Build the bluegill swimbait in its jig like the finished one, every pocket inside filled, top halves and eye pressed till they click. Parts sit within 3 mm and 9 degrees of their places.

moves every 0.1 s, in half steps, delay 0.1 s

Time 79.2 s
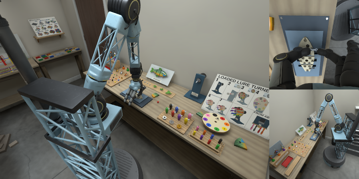C537 R501686469501600499427500431019t500477658i530611668m500519660r470611668e492513419

R499506503i500503498m500499500r500502498
R497506504t500501499i500504497r500504497
R496506502i500504497r500504497
R496508502i500504497r500504497
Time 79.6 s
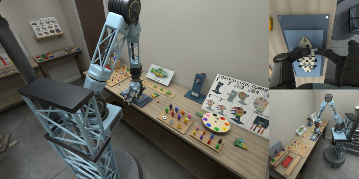C537 R501687470500600499426500432019t500477658i530614665m500519661r470614665e493514420

R498508501r500504498
R500506500i500503498r500503498
R500504500
Ri500502498r500502498
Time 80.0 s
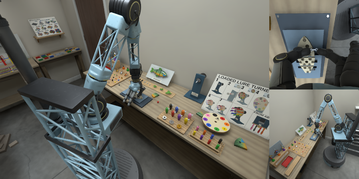C537 R501688470500600499426500432019t500477657i530618663m500519661r470616665e493514422

Rr500506495
hold
Ri500501499
Rm500499500r500501499
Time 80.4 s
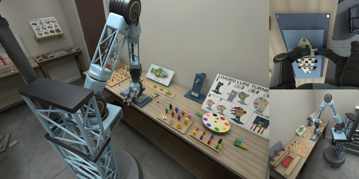C537 R501688470500600499426500432019t500477657i530619661m500519661r470619662e493515422

Rt500501500i500499501m500499500r500498502
Rt500499500i500499501m500501500
hold
Rt500498500m500502500
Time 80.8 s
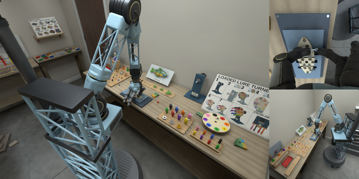C537 R501688470501600499426500432019t500477658i530618662m500520661r470616664e493515422

Rt500495500i500503498m500506499r500504496
Rt500494500i500505496m500507499r500506495
Rr500507494
Ri500503497m500503500
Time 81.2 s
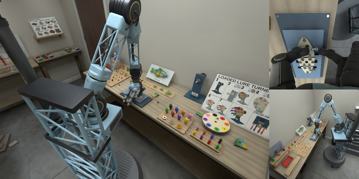C537 R501688470500600499426500432031t500472657i530622659m500526660r470622660e493515422

Rr500503497
hold
hold
R500498500
hold
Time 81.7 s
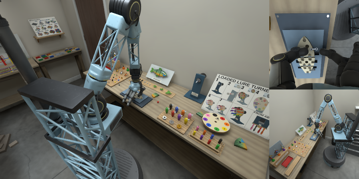C537 R501688470500600499426500432033t500470657i530624657m500527660r470624657e493514422

R506488506
R516472516
R539464538
R563470561500498500500
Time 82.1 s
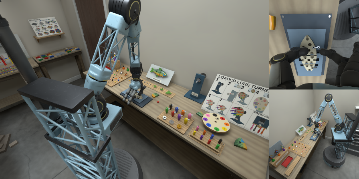C537 R504684473501600499426500432033t500470657i530624657m500527660r470625657e494514419

R582482583500496500500
R591492594501496502500
R596500595e558548534
R597506597502496499500e556554540
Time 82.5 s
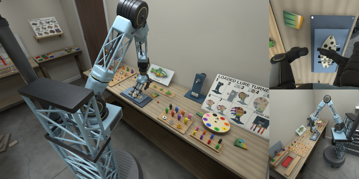C537 R522681491499600499428499431033t500470657i530624657m500527660r470625657e505521422

R594510596502496499500e555560542
R593512595502496499500
R589514586
R574514576504498498500
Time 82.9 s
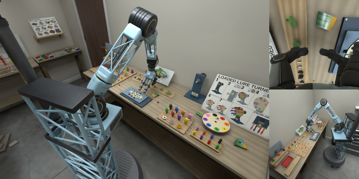C537 R541683510499600499430498429033t500470657i530624657m500527660r470625657e517534430

R550512553
R523506526
hold
R499498498
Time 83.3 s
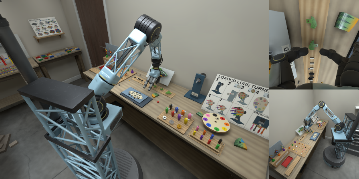C537 R547685517499600500430499429033t500470657i530624657m500527660r470625657e520540434

hold
R501504497
R501520497500498500500
R501536497
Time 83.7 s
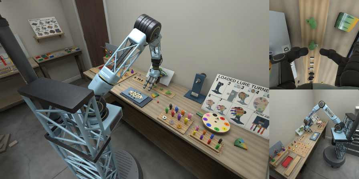C537 R547686516500600500430500428033t500470657i530624657m500527660r470625657e520540434

R502536499500498500500
R500524500
hold
hold
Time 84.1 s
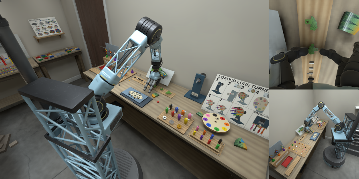C537 R548692516500600500431500428033t500470657i530624657m500527660r470625657e522543436

R500500500
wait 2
Rt500504500m500497500
Rt500506500m500495500
Rm500495500
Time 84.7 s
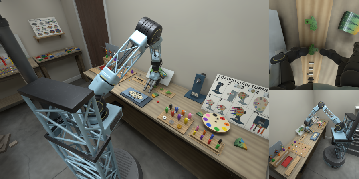C537 R548692516500600500431500428030t500472657i530624657m500526660r470625657e522543436

Rm500495500
Rt500498500m500499499
Rt500499499i500497503m500497498r500496503
Ri500494505r500493506
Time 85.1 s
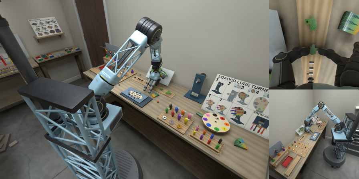C537 R548691516500600500431500428025t500474658i530624657m500523660r470624657e522543436

Rt500502499i500493506m500497499
Ri500492506r500494505
Ri500492506m500498500r500493505
Rr500494505
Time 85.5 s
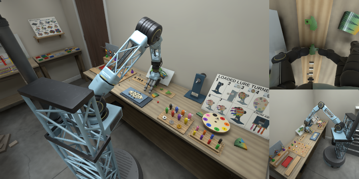C537 R548692516500600500431500428025t500474657i530616664m500522660r470617663e522543436

R497496499m500497499r500495503
R491484496i500498501
R480470488
R456464474
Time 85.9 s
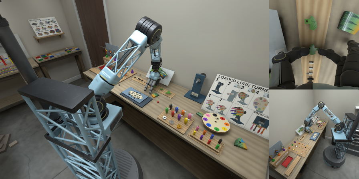C537 R546690516500600500431500428025t500474657i530611668m500522660r470610668e520541434

R433468462498500501500
R410476449496502502500
R400480443495502503500
R393486438496502505500
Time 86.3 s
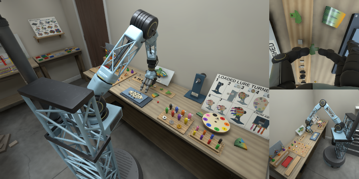C537 R532684507499600499430499428025t500474657i530611667m500522660r470610667e511530430

R391490439
R398498444496500505500
R408504450496500505500
R430516461
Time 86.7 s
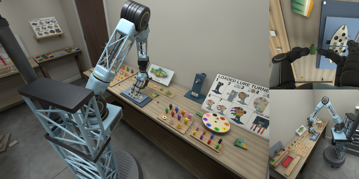C537 R511682496497600497430496429025t500474657i530611667m500522660r470610667e502522427

R455522472
R477516488
R491506496
hold
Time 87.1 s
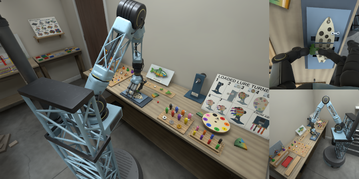C537 R503686491496600496430495429025t500474657i530611667m500522660r470610667e500521428

R500500500
hold
hold
R499502503491508500500
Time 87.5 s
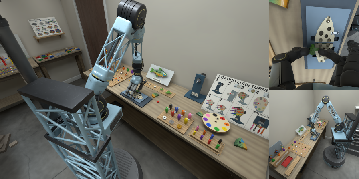C537 R503686491496600496430495429025t500474657i530611667m500522660r470610667e500521428

R498504505485514497500t500501500i500501499r500501500
R498506508487512498500i500503498m500498499r500503499
R496506505i500504498r500504498
R498506501i500504497r500504497
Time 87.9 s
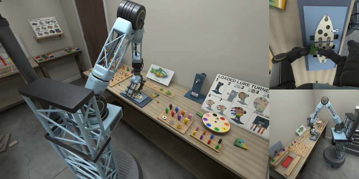C537 R502687492496599489425490434025t500474658i530612666m500522660r470613666e500523433

R496508502i500503498r500503497
R496506502i500503498r500503497
Ri500503498m500499500r500503498
R502502499r500503498
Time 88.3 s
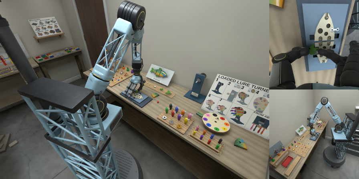C537 R502688492496599489425490434025t500474658i530617663m500522660r470617663e500524434

Ri500501499
Ri500502499
hold
Rr500501499
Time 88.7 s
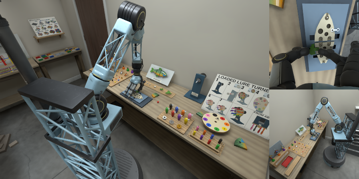C537 R502688492496599489425490434025t500474658i530620661m500522660r470619661e500524434

hold
Rt500499500i500499501m500499500r500500501
Rm500501500
Rr500499501
Rt500498500m500502500r500499500
Rt500497500i500502498m500504500r500504496
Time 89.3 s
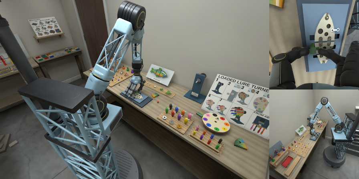C537 R502688492496599489425490434027t500473658i530619662m500523660r470618663e500524434

Ri500504496r500505496
Ri500505496r500505496
Rr500505496
Rr500505496
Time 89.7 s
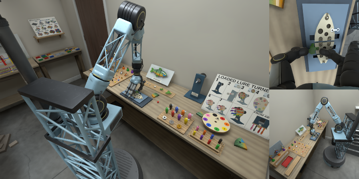C537 R502688492496599489425490434032t500471657i530620661m500527661r470620661e500524434

R501490506i500505496
R506472515
R515464540502498499500i500502498
R528472567504498498500r500501499
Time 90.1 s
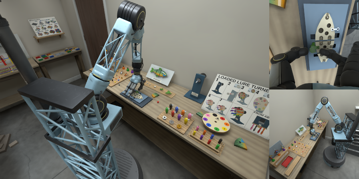C537 R502685494497599489425490434033t500470658i530624657m500527661r470624658e499523433

R537486592504496500500
R542498605506496499500
R544504608508494498500
R545510610510494497500
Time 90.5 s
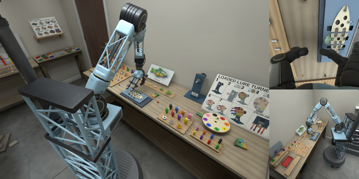C537 R510682512497600493427493432033t500470658i530625657m500527661r470625657e504530440

R544514608510494497500
R545518606509496495500
R539518595507496496500
R532518583505496497500
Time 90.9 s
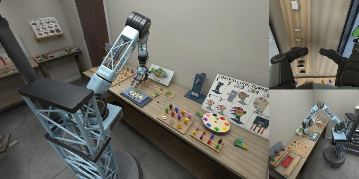C537 R519685534499600497429497429033t500470658i530625657m500527661r470625657e509542450

R523514558506498499500
R511508528
hold
hold
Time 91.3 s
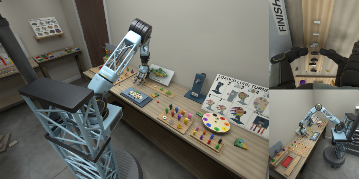C537 R523687544499600500430499428033t500470658i530624657m500527661r470625657e511547454

R500500500
R500504500t500502500m500498499
R501518497t500501500
R503534496499502498500t500506498i500497503m500491496r500497503
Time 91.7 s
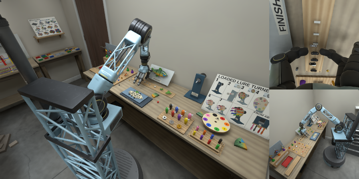C537 R523688544500600500430500428032t500471658i530625657m500526660r470625657e511547454

R503536496t500501500i500500499m500499500r500500499
R500524500500502500500t500501500i500500499m500498500r500499500
Rt500508497i500498502m500489495r500498502
Rt500500501i500503497m500501501r500503497
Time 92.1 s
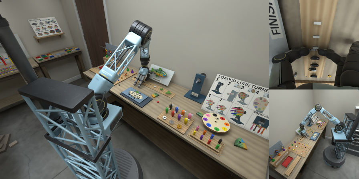C537 R523694544500600500429500429025t500473657i530621661m500522659r470620661e512550456

R500500500t500500501
Ri500505496m500508504r500505496
hold
hold
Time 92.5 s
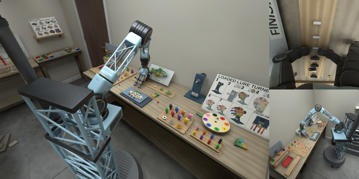C537 R523693544500600500429500429024t500475658i530622659m500522659r470622659e512550456

Rm500501501
hold
R499488498500494500500
R499472498498486501500
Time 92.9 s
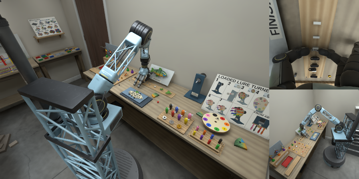C537 R523693543500600500430500428026t500475658i530625657m500524661r470625657e512549455

R500464496496470502500
R502470492494452506500m500499499
R501484493496460505500
R501494497496480502500
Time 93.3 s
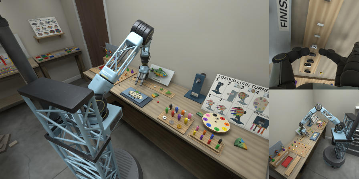C537 R523687542498600497451496413026t500474658i530625657m500524660r470625657e515549452

hold
R498500501
hold
hold
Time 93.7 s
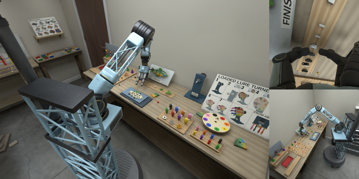C537 R523687542498600496453495412026t500474658i530625657m500524660r470625657e515549452

R498494501502512499500
R499490503504524498500
R499494503505542497500
R498504501505550497500
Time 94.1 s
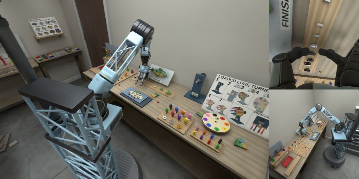C537 R523686542499600498439498421026t500474658i530625657m500524660r470625657e513547452

R498508501504536498500
hold
hold
R502498499500500500500
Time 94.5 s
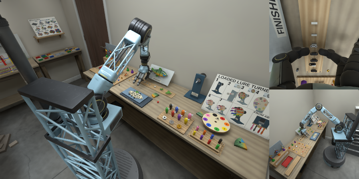C537 R523687543499600500427500431026t500474658i530625657m500524660r470625657e511546453

hold
R500510500
R501530502
R501538502
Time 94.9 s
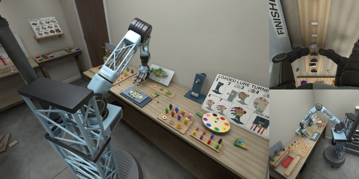C537 R523689543499600500427500431026t500474658i530625657m500524660r470625657e511547454

R500530500
R500514500
hold
R500502500
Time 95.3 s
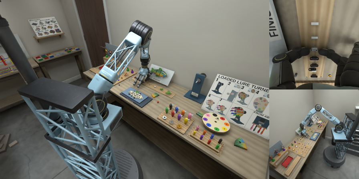C537 R523694543500600500427500431026t500474658i530625657m500524660r470625657e512549455

hold
hold
Rt500501500m500499500
Rt500505500m500495500
hold
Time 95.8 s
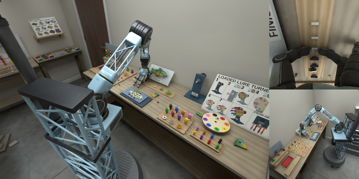C537 R523694543500600500427500431023t500476658i530625657m500522660r470625657e512549455

Rt500504500m500495500
Rt500499500m500499500
Rt500500499i500497502m500497498r500497502
Ri500495505r500495505
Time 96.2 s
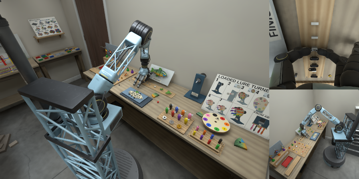C537 R523694543499600500427500431019t500477658i530624657m500520660r470624658e512549455

Rt500501499i500493506m500497499r500493506
Rt500502499i500492506r500492506
hold
Ri500495504r500495504
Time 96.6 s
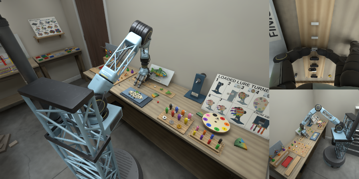C537 R523694543500600500427500431019t500477658i530615665m500519660r470615665e512549455

Ri500496503r500496503
R500492496499502498500
R499478489499506498500e484476493
R499470473500522500500e480462481
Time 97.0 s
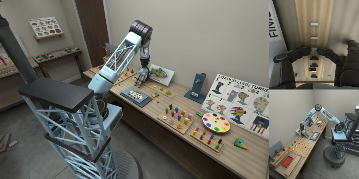C537 R523692542500600500426500433019t500477658i530611667m500519660r470611668e511547455

R500474450501542502500
R501488431499558503500
R499496428499560503500
R499500444498548501500
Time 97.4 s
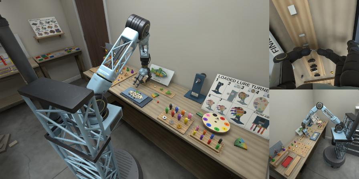C537 R523689530499600500407499462019t500477658i530611668m500519660r470611668e506538449

R501500470498524501500
R501500493
R500502500498500501500
R500500500
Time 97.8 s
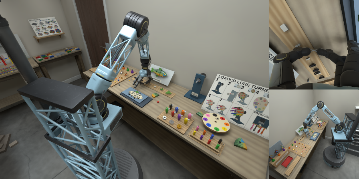C537 R523689526498600500404498472019t500477658i530611668m500519660r470611668e505537448

R500496496
R496484472500510500500
R490472441498522501500
R485466410498540501500
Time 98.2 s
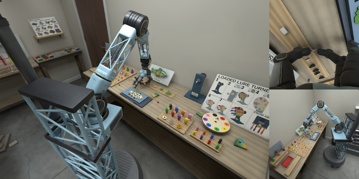C537 R522686521498600499402498479019t500477658i530611668m500519660r470611668e503532444

R481472392499554503500
R478480382499566503500
R479486379498570505500
R479492379498572505500
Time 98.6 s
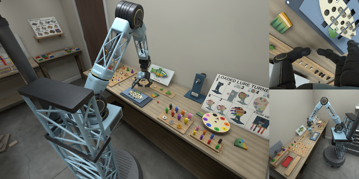C537 R518682498497600501403496522019t500477658i530611668m500519660r470611668e495520433

R482496380498570505500
R481502383497564504500
R482508393497554504500
R486518416499538503500
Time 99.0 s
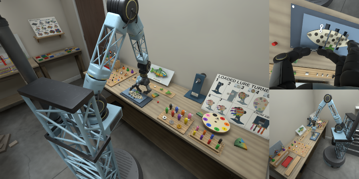C537 R514682475495600503422494563019t500477658i530611668m500519660r470611668e489513423

R490524444499522503500
R495520471
R499508489498502501500
hold
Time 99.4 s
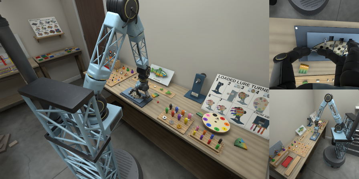C537 R513686467494600503429493570019t500477658i530611668m500519660r470611668e491513421

R498498501500500500500
hold
R500502500
Rt500501500i500501499r500502499
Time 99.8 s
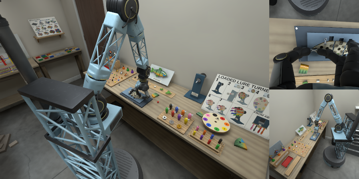C537 R512685467494600504429493570019t500477658i530611668m500519660r470611668e491513421

R500504500i500503498m500498500r500503498
R501506502i500504497r500504497
R502508504i500504497m500499500r500504497
R502508504i500504497m500499499r500504497
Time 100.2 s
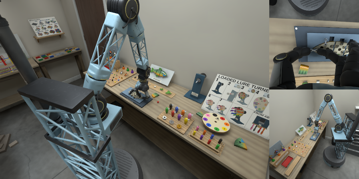C537 R513687467494600503429493570019t500477658i530615665m500519660r470615665e491513422

R502508504
R501510502i500503498r500502498
R500508500r500502498
R500506500i500502499
